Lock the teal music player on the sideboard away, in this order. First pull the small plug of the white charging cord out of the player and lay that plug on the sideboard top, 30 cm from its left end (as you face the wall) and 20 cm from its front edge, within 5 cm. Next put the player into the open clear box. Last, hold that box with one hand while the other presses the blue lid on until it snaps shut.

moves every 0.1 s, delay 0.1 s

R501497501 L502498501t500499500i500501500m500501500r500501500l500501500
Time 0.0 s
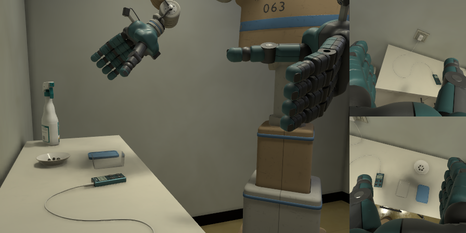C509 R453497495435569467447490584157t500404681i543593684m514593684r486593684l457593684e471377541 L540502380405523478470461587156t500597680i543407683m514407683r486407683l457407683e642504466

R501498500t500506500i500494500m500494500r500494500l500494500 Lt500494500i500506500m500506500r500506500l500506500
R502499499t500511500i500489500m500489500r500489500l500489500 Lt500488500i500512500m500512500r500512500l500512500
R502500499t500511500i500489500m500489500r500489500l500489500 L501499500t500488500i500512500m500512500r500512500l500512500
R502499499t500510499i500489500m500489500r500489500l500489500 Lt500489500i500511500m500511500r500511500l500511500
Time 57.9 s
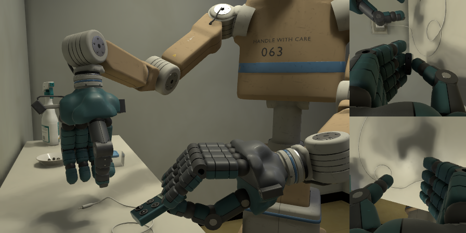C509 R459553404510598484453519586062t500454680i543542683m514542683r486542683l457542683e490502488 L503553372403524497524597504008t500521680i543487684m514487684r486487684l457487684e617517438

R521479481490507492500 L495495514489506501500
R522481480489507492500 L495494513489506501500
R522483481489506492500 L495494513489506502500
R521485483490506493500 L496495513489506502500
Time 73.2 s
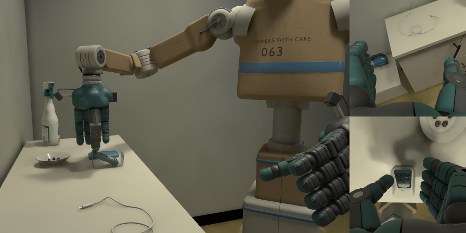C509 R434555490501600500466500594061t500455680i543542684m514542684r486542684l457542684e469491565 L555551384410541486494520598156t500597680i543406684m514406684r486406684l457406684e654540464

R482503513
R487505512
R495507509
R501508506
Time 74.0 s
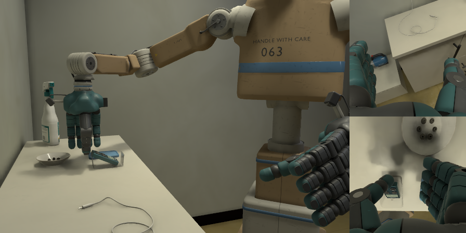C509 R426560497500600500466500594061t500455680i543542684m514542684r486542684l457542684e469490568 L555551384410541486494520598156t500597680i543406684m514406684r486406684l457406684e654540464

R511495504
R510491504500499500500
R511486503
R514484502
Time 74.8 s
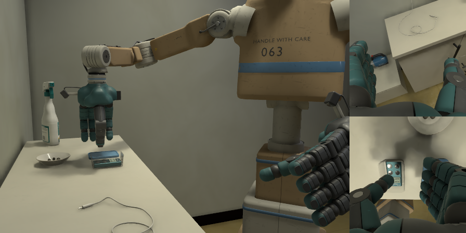C509 R438554499500600500465500594061t500455680i543542684m514542684r486542684l457542684e469481576 L555551384410541487494520598156t500597680i543406684m514406684r486406684l457406684e654540464

R510498502
hold
hold
hold
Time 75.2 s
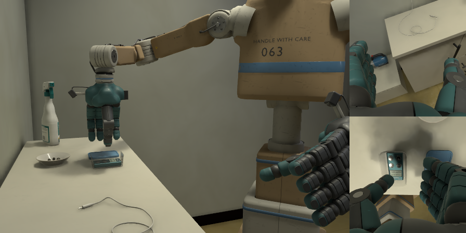C509 R443554500500600500465500594061t500455680i543542684m514542684r486542684l457542684e469479578 L555551384410541486494520598156t500597680i543406684m514406684r486406684l457406684e654540464

R500498505
R499498511
R497500521
R494502529
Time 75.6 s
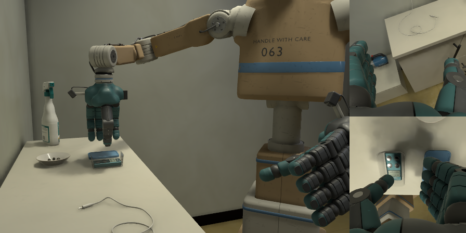C509 R442555502500600500465500594061t500455680i543542684m514542684r486542684l457542684e469476579 L555551384410541487494520598156t500597680i543406684m514406684r486406684l457406684e654540464

R493502535500501500500
R492502537
R493503532
R496504524
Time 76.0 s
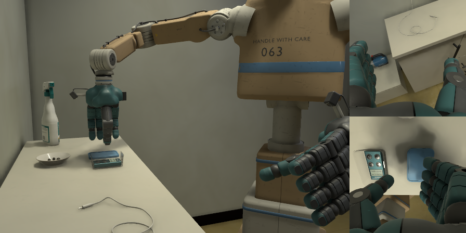C509 R439557516500600500466500594061t500455680i543542684m514542684r486542684l457542684e469457585 L555551384410541487494520598156t500597680i543406684m514406684r486406684l457406684e654540464

R499503514
R500501507
hold
hold
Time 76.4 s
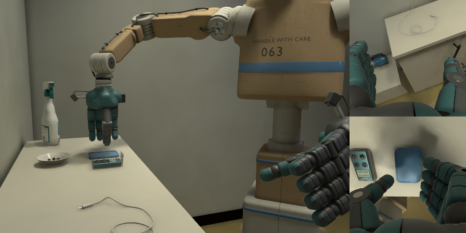C509 R437559522501600500466500594061t500455680i543542684m514542684r486542684l457542684e470451586 L555551384410541486494520598156t500597680i543406684m514406684r486406684l457406684e654540464

R502497502
hold
Rt500500501i500499500m500499500r500499500l500499500
R500502501
R498508500
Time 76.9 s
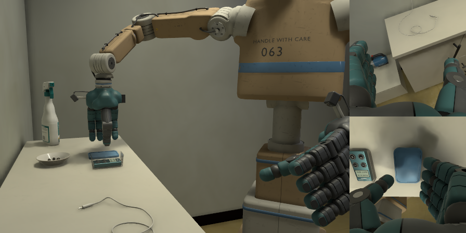C509 R437559522500600500466500594061t500455680i543542684m514542684r486542684l457542684e470451586 L555551384410541486494520598156t500597680i543406684m514406684r486406684l457406684e654540464

R497516500t500501500
R496520499
R498518499499501501500
R500513500
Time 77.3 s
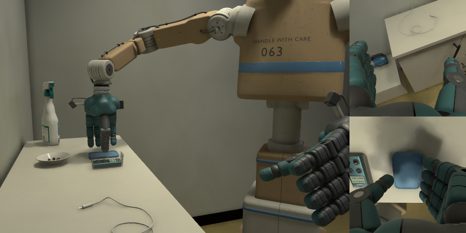C509 R435566522501600500466500594060t500455681i543541684m514541684r486541684l457541684e472467588 L555551384410541486494520598156t500597680i543406684m514407684r486407684l457406684e654540464

R501507500500500501500
R502503500
hold
R501501501
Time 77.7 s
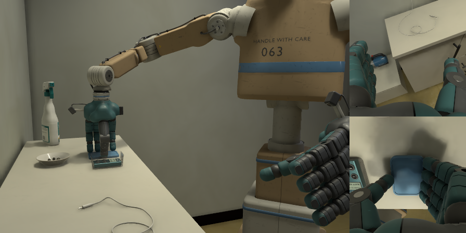C509 R434570521500600500466500594060t500456681i543541684m514541684r486541684l457541684e474475588 L555551384410541486494520598156t500597680i543407684m514407684r486407684l457406684e654540464

Rt500506500i500494500m500494500r500494500l500494500
Rt500511500i500489500m500489500r500489500l500489500
Rt500512500i500488500m500488500r500488500l500488500
Rt500512500i500489500m500489500r500489500l500489500
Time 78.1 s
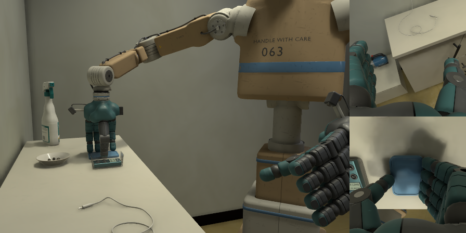C509 R434570521500600500466500594055t500457681i543538684m514538684r486538684l457538684e474475588 L555551384410541486494520598156t500597680i543406684m514406684r486406684l457406684e654540464

Rt500500499i500495500m500495500r500495500l500495500
Rt500502499i500499500m500499500r500499500l500499500
Rt500507498i500498499m500498499r500498499l500498499
Rt500512498i500497499m500497499r500497499l500497499
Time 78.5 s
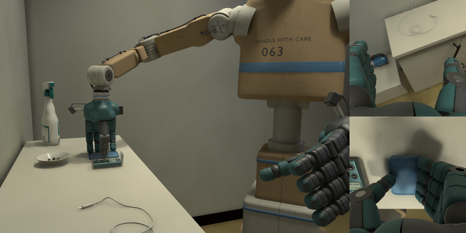C509 R434570521500600501466499594046t500459681i543531684m514531684r486531684l457531684e473474588 L555551384410541486494520598156t500597680i543406684m514406684r486406684l457406684e653540464

Rt500514497i500495499m500495499r500495499l500495499
Ri500495499m500495499r500495499l500495499
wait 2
R502500501
R502497501
R503490499
R505481495
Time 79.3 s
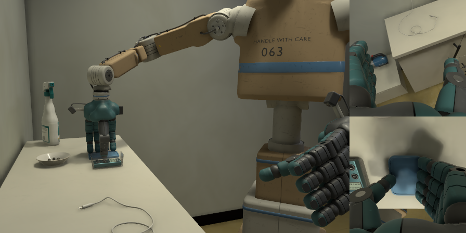C509 R434570521500600500467500594045t500460681i543531684m514531684r486531684l457531684e473474588 L554551384410541486494520598156t500597680i543406684m514406684r486406684l457406684e653540464

R507473490
R510472485
R512477479
R514483475
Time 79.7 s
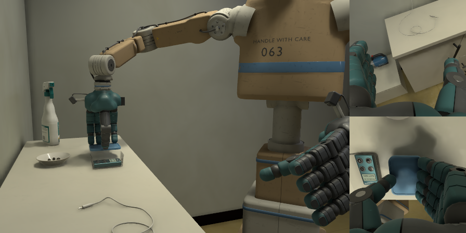C509 R437560516500600500466500594045t500460681i543531684m514531684r486531684l457531684e471464586 L555551384410541486494520598156t500597680i543406684m514407684r486406684l457406684e654540464

R514490475500499499500
R513494477
R511496483500499500500
R507497490
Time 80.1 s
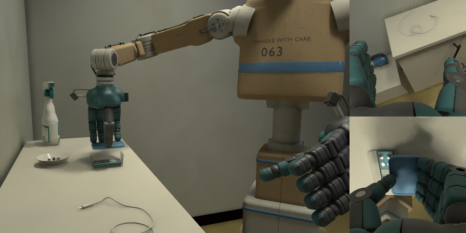C509 R443557505500600500466500594045t500460681i543531684m514531684r486531684l457531684e470473582 L555551384410541486494520598156t500597680i543407684m514407684r486407684l457407684e654540464

R504498496
R502498499499500500500
hold
hold
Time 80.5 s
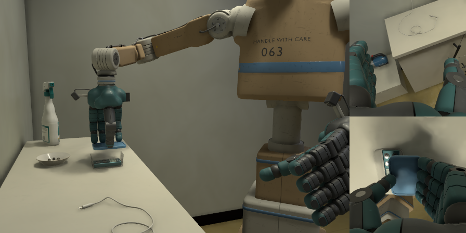C509 R444556503500600500465500594045t500460681i543531684m514531684r486531684l457531684e470477580 L555551384410541486494520598156t500597680i543407684m514407684r486407684l457407684e654540464

hold
hold
R501498502
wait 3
R502499498
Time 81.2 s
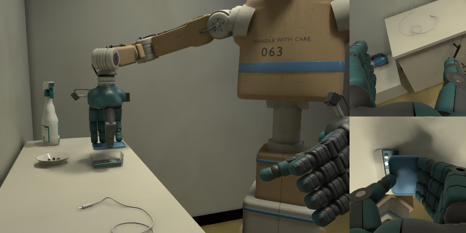C509 R444556503500600500465500594045t500460681i543531684m514531684r486531684l457531684e470476581 L555551384410541486494520598156t500597680i543406684m514407684r486407684l457407684e654540464

R502499493
R503500487
R503502483
R503503482
